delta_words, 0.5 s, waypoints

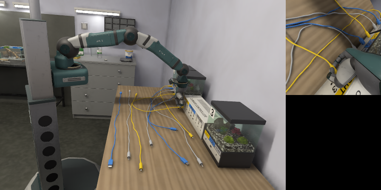R 271 466 1042, 19 79 -59, -6 61 79, 0, tips 20 37 106, 19 57 108, 7 45 63. Base. Camera 491, 3 35 94, 100 -8 0

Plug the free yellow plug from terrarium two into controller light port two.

R left 6 tipaway 0t499510494i502489494m500500499 B500500500
